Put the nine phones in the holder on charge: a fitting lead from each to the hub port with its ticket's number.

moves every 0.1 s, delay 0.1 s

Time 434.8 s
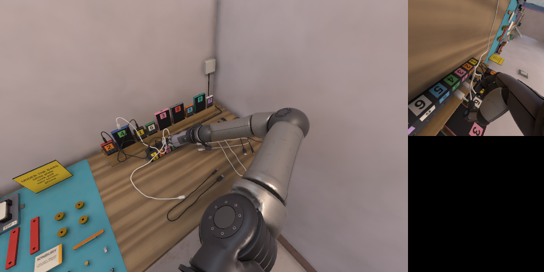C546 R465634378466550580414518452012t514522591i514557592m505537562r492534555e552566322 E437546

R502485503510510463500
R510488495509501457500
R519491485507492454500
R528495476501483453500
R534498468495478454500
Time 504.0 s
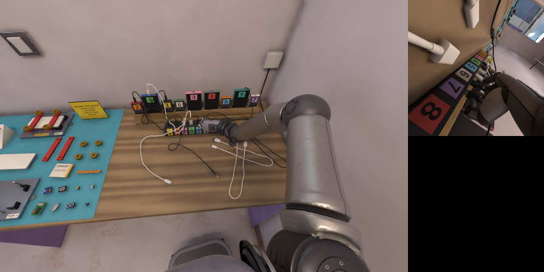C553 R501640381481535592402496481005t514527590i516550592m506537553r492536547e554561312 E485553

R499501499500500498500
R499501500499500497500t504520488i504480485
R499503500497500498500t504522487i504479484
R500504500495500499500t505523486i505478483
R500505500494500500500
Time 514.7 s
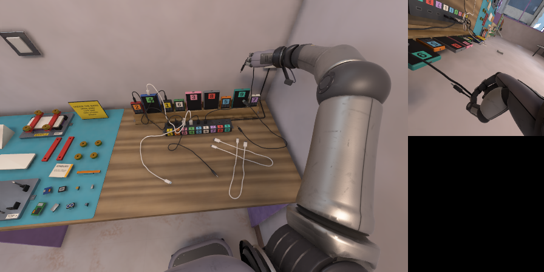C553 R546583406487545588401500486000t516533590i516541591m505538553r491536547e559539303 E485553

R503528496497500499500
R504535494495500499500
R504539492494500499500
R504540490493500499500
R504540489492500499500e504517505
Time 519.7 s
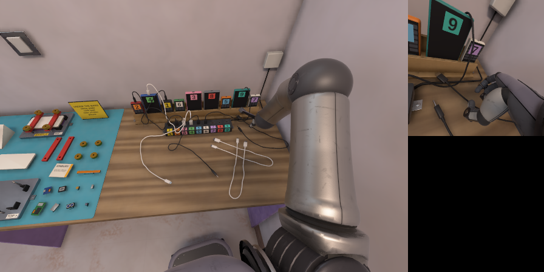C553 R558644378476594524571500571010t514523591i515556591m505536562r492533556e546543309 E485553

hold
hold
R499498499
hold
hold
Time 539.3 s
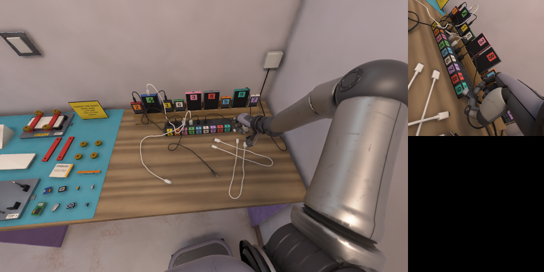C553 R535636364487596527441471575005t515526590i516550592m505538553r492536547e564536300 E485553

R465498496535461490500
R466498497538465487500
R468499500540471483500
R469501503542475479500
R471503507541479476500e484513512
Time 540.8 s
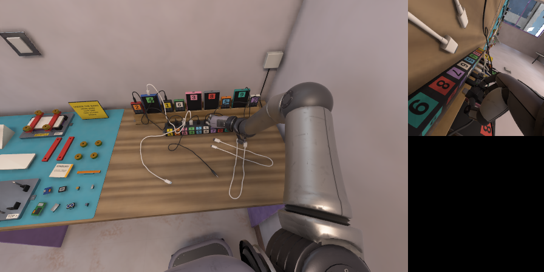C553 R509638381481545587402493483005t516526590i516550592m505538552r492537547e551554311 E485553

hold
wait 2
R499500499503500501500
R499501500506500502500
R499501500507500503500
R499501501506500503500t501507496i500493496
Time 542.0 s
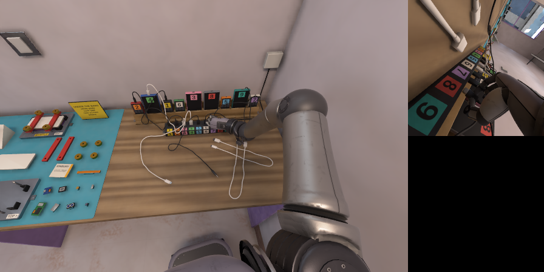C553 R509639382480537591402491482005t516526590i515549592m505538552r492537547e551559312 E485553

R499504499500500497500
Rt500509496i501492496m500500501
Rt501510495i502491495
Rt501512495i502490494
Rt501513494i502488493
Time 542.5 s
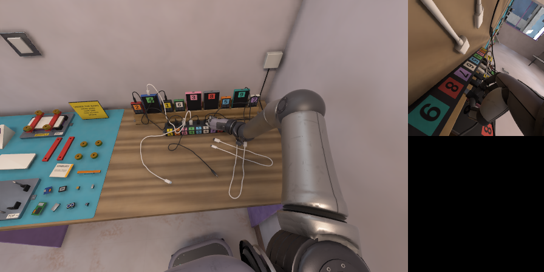C553 R509640382481537591402493482005t516526590i515549592m505538553r492537547e550559312 E485553

Rt502515493i503487492
Rt502515492i501486491
hold
hold
Rt502513493i503487492
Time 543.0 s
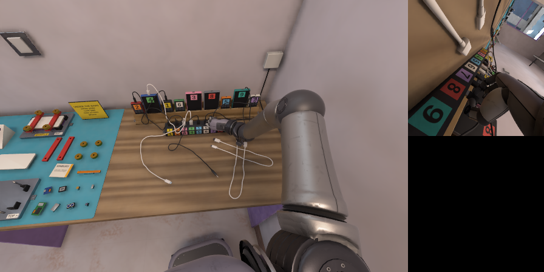C553 R509641382481538591402494482005t516526590i515550593m505538553r492537547e550559312 E485553

R498499499t502509496i502492495m500500499
R498499499500500499500t501511495i502489494
R498499498500500496500t502514493i503487492m500500501
R498500496500500493500t502517491i504484490m500500501
R498502496498500494500
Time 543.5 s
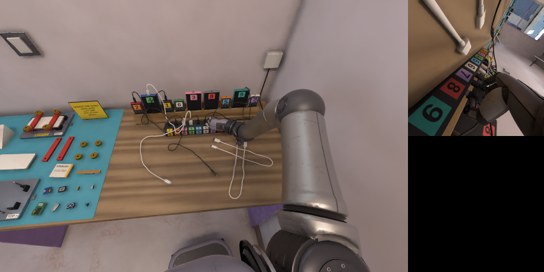C553 R509641382482538591402496482005t517526590i515550593m505538553r492537547e550557312 E485553

R499503497497500498500t500512494i502489493m500500499r500500499
R499505498495500500500t501514493i503487492
R500505500495500501500t501516491i503485490
R499505500496500501500t502518489i504483488
Rt503520488i505481486r500500501
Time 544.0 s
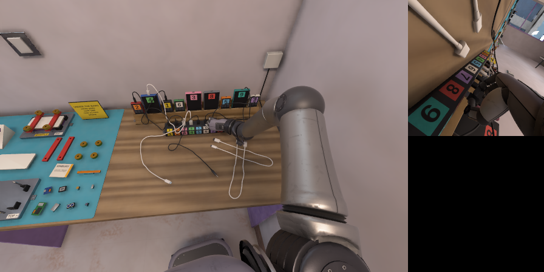C553 R509641381483543589402498482005t515526590i515550593m505538552r492537546e549557312 E485553

Rt504522486i505480484
Rt502518490i503486490
hold
Rt499501503i500500503m500499510r500497508
R500499500t499502502
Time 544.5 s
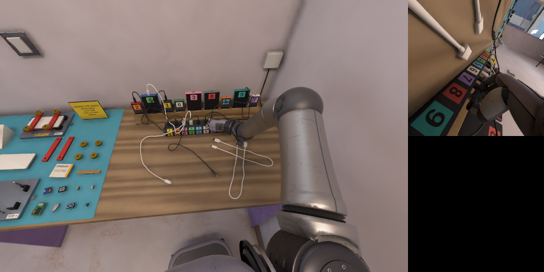C553 R509643381483544588402498482000t516534588i516542589m505538552r492537547e549557312 E485553

Rt499500500i499501501
R499499499t501510494i501491494m500500501r500500501
R499499499t502511494i502490494m500500497r500500497
Rt501506498i501495498
R499498498t500502499i500498499m500500497
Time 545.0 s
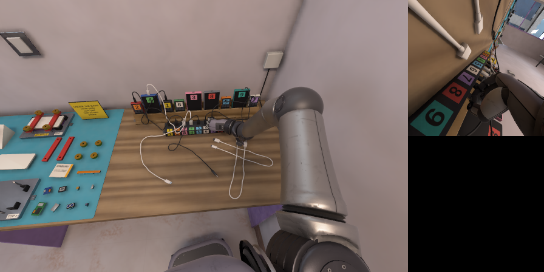C553 R509643381483544588402497482000t515534590i516543591m506537560r492534553e549557312 E485553

R499495495t500502499m500500497r500500498
R500492494500502499500t500500499i500500499m500500499
R501489495499505498500t500494500i499506500m500500502r500500501
R501490496499505497500t500489502i498512501m500500505r500500504
R500493497t500489501i498512500r500500505
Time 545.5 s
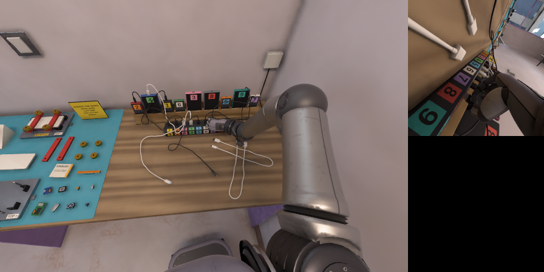C553 R509640379486545588401499486000t515531590i516547591m506536559r492534551e549553311 E485553

R500497498500502499500i499508500
hold
hold
hold
R499499503497495502500
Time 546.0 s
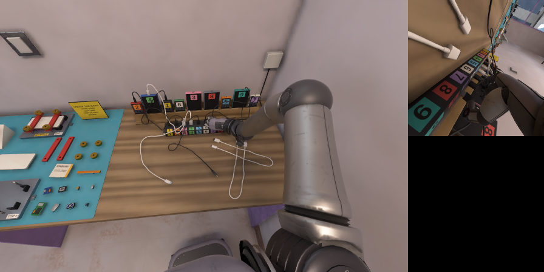C553 R510639379489545589401500488012t515522591i514557592m506537562r492534556e549552311 E485553

R500498507494492503500
R500499510494493502500
R500500510
R498501507
R498500504
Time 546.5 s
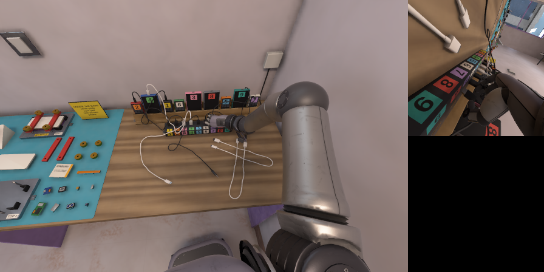C553 R509639383481550584402496481012t515522591i514557591m506537562r492534556e548554312 E485553

hold
hold
hold
Rt500505500i500496501
hold
Ri501495500
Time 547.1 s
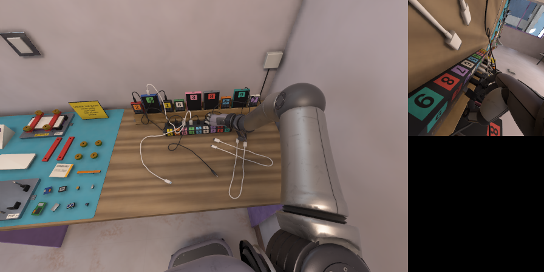C553 R509639383481550584402496480009t515524591i514555592m506537562r492534556e548555312 E485553

Rt500502500i501494500
hold
Rt500498499i500499499
Rt500502497i501496497m500500499r500500499
Rt501507496i502493495m500500497r500500497
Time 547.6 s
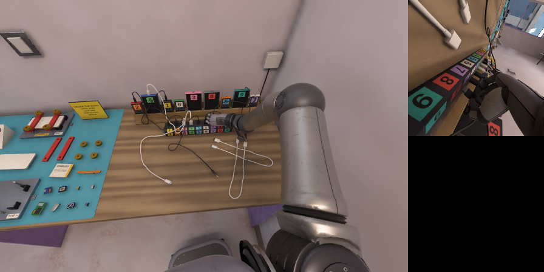C553 R509639384481550584402496481006t515525591i515551592m506537562r492534556e548555312 E485553

Rt501510496i502491495
Rt501510496m500500497r500500498
Rt501511495i502489495m500500497r500500498
R499501497r500500498
R498501496m500500497r500500498
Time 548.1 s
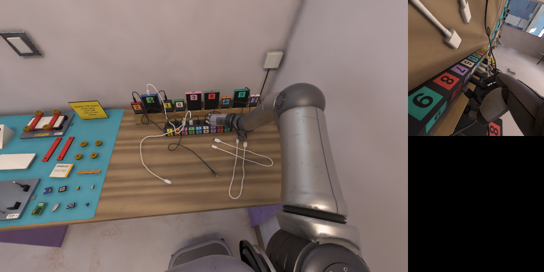C553 R509639384481550584402496481005t516526590i517550592m506537557r492534552e548554312 E485553

R499502495r500500498
R499502496
Rm500500498r500501498
hold
hold
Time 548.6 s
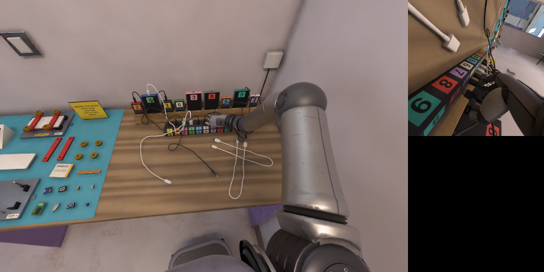C553 R509639382481550584402496481004t514526590i518550592m506537554r492534549e548554312 E485553

Rm500501499r500501498
hold
hold
R500500497500500502500
R500500495500500504500t503515493i500486491r500501500
Rt504515492i501485490
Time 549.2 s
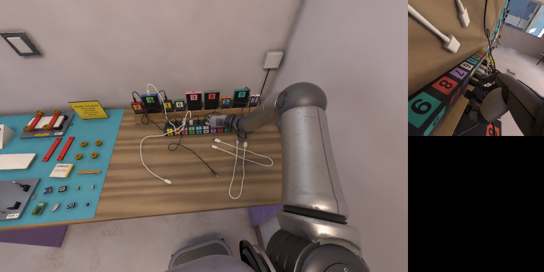C553 R509639382481550584402495481005t514527590i518550592m506538553r492536547e549554312 E485553

R500501497499500502500t504517491i501484489
R499501499499499502500t504515493i502485491
R499502499t503510496i502490495
R500503499500500501500t503511495i502489494
Rt503513494i502487492
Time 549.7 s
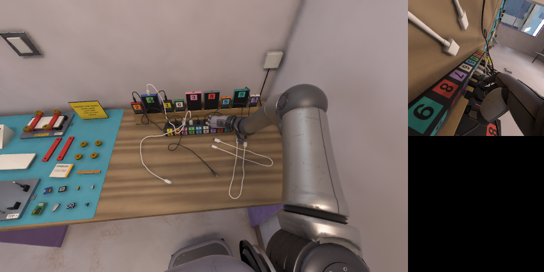C553 R509640381478550584402491480005t515526590i516550592m506538553r492537547e549555312 E485553

Rt503515493i503486491
Rt503516492i503485490
Rt503517491i504484489
hold
hold
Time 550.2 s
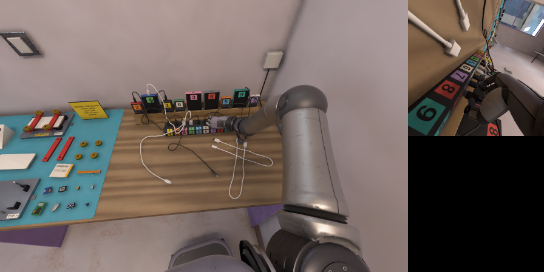C553 R509640381478550584402491480005t516526590i515550592m506538553r492537547e550556312 E485553

hold
R499501500500500498500
R498502500500500496500t503522487i505480485
R498503500t503523486i506479483
R499505500500500499500
R499506500t503524486i505478483
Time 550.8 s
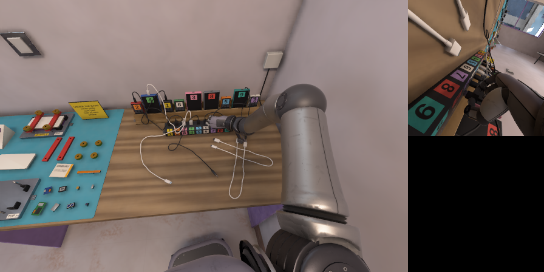C553 R509640382480550584402494480005t516526590i515550592m506538553r492537547e549555312 E485553

R500507500500500501500
R500507500499500501500
hold
hold
hold
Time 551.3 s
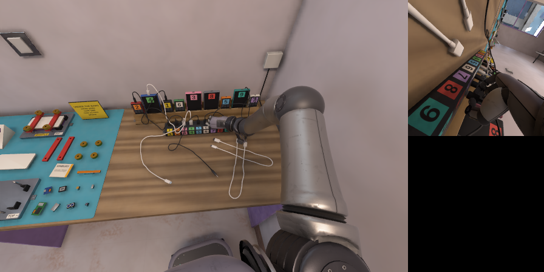C553 R509641382479550584402492480004t514527591i515550593m506538553r492537547e549557312 E485553

hold
Rt505525483i506476479
R499504498t505527481i507475477
R499505498500500500500i507474476
R499506499499500501500
R500508499499500502500
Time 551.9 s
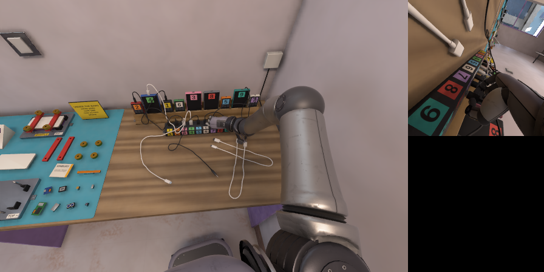C553 R509641382479549584402492481004t514527591i515550593m506538553r492537547e549557312 E485553

R500509499
R500510499499500502500
R500511499
hold
R499508499
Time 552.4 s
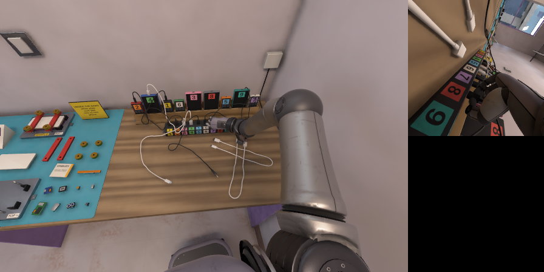C553 R509642382477549584403488481004t514528590i515551593m506538553r492537547e549559313 E485553

hold
hold
R499504499t505523485i506476480
R499501499t505519489i505479484
R499499499499499500500t504516492i504482487
Rt503512494i503486491
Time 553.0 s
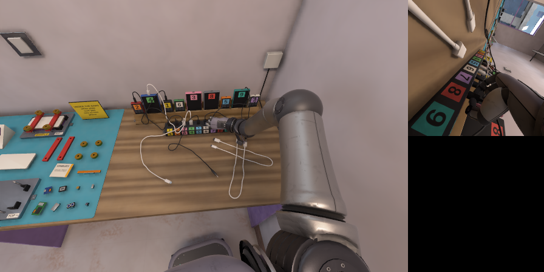C553 R509642382478549584403488481004t514528590i515550593m506538553r492537547e549559313 E485553

R499499499t501504498i501495497
R499499499t500499500i500501500
Rt499498500i499502500
Rt499497500i499504500
Rt499496500i499504500
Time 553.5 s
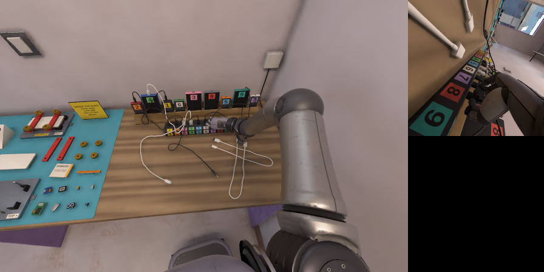C553 R509642381477550584403488480007t514526590i515552593m506538553r492537547e549558312 E485553

Rt500495500i499505499m500499504r500499504
Rt501498500i500505499m500500505r500497505
Rm500500505r500498506
R499499499m500500505r500499504
R499499498i499500500m500499504r500500503
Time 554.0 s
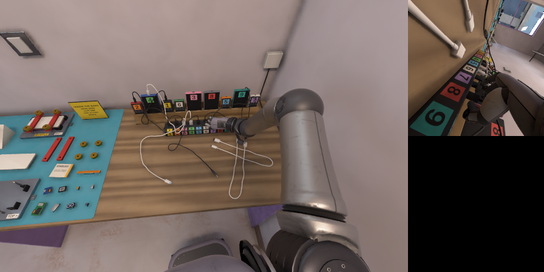C553 R509642381477550584403488480014t514522590i514558591m506537558r492534553e549558312 E485553

R501497493i500499500m500499503r500500502
R502495487
R504491478i500499500e514485494
R505489472500501500500m500500501
R510486472498503502500
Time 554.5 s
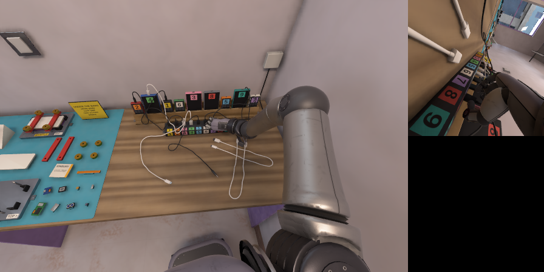C553 R510641378477550584403488480013t514522590i514557591m506536562r492534555e552555311 E485553

R513486475494507505500
R517487484486517511500
R520490492478526517500
R522492500474533521500
R523493504474537523500
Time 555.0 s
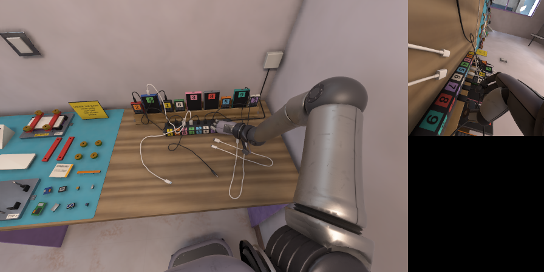C553 R517636369485559579403475501012t514522590i514557591m506536562r492534555e561547306 E485553

R524495506476539523500
R524496507478540524500
R524498506480541524500
R523498506483542525500
R522498504486543526500
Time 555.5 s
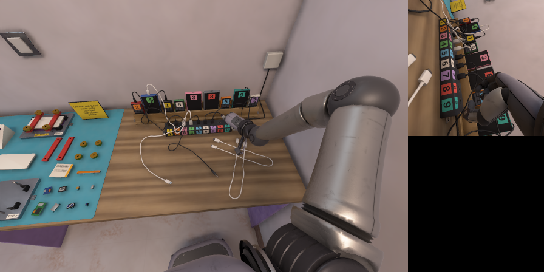C553 R529635371500584554442456568012t514522590i514557591m506536562r492534555e567544302 E485553

R522498503489543527500
R522499500491543527500e507502497
R521499497493544528500
R519499493495544528500
R517499490497544527500
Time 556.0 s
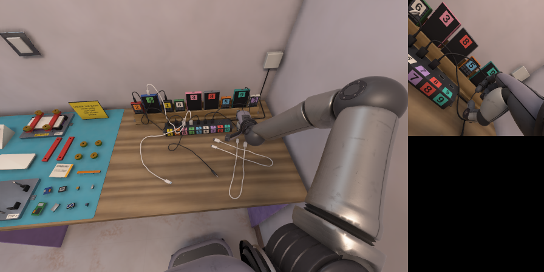C553 R538634371493591542516460590012t514522590i514557591m506536562r492534555e570544301 E485553

R514500485499545526500
R513500482500546524500
R510500477500547522500
R507501473500548519500
R503503468501549514500
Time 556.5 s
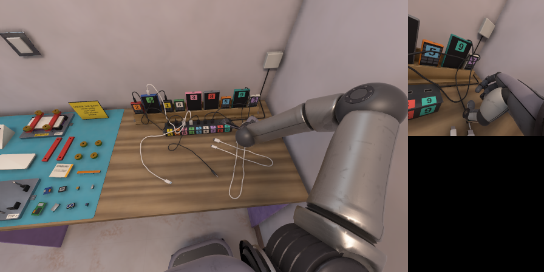C553 R544634364490587548582480554012t514522590i514557591m506536562r492534555e571547301 E485553

R500506465501550510500
R498511465501549505500
R496517468500544502500
R496523475500530500500
R497525483500516500500
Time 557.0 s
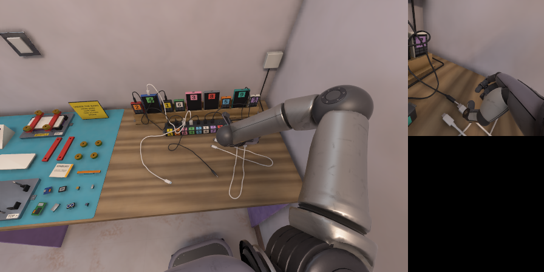C553 R545639350515586548599491486012t514522590i514557591m506536562r492534555e561554308 E485553

R499518491
hold
R499502499
hold
hold
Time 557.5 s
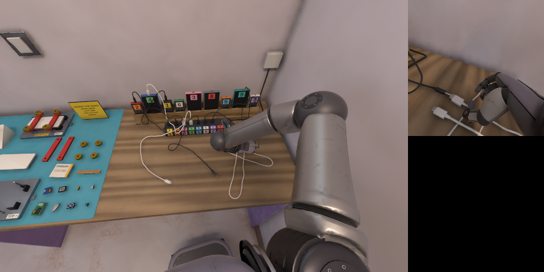C553 R545645347519586547597491477012t514522590i514557591m506536562r492534555e559558309 E485553

hold
hold
R501506507500501500500
R502512515500502500500
R503517517
R502517514
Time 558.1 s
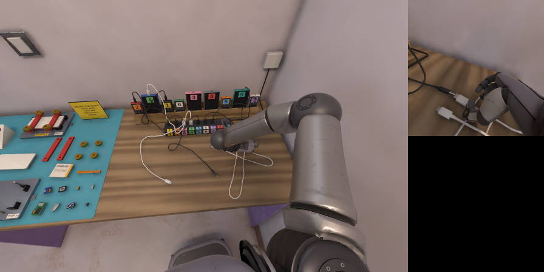C553 R546649351520586546597491475012t514522590i514557591m506536562r492534555e557560311 E485553

R501514508
R500511503
R499507500
R499505499
hold
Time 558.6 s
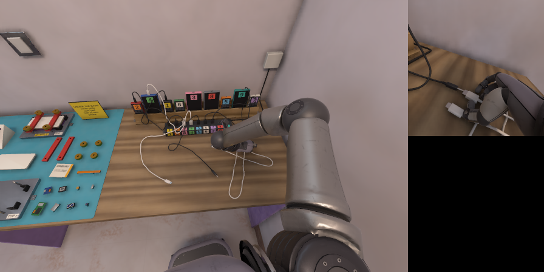C553 R546653354519586547597491475012t515522590i514557591m506536562r492534555e555564312 E485553

Rt499500500
hold
Rt499504500i501496500
Rt499505500i501495500
Ri500495500
Rt499503500i500495500
